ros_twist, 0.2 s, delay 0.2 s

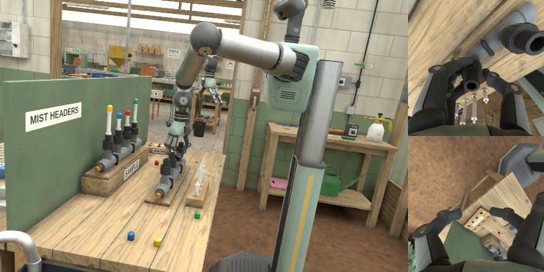R 435 -401 283, 1 0 -100, -78 62 0, 47, tips 0 -33 129, 23 103 129, 0 31 130, -23 103 129. L 465 188 112, -1 1 -100, -70 -71 0, 31, tips 0 18 143, 23 -15 145, 0 -30 148, -23 0 140. Base. Camera 238 1387 483, 10 -97 -22, -98 -13 12

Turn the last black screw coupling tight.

right_twist: {linear: {x: 0.000, y: 0.000, z: 0.000}, angular: {x: 0.00, y: 0.00, z: 0.00}}
right_gripper: {position: 0.047}
right_thumb: {thumb_x: 0.000, thumb_y: 0.000, thumb_z: 0.000}
right_index: {index_x: 0.000, index_y: 0.000, index_z: 0.000}
right_middle: {middle_x: 0.000, middle_y: 0.000, middle_z: 0.000}
right_ring: {ring_x: 0.000, ring_y: 0.000, ring_z: 0.000}
left_twist: {linear: {x: 0.000, y: 0.000, z: 0.000}, angular: {x: 0.00, y: 0.00, z: 0.00}}
left_gripper: {position: 0.015}
left_thumb: {thumb_x: 0.000, thumb_y: 0.005, thumb_z: 0.005}
left_index: {index_x: 0.000, index_y: 0.000, index_z: 0.000}
left_middle: {middle_x: 0.000, middle_y: 0.021, middle_z: -0.010}
left_ring: {ring_x: 0.000, ring_y: -0.009, ring_z: 0.004}
cmd_vel: {linear: {x: 0.000, y: 0.000}, angular: {z: 0.00}}
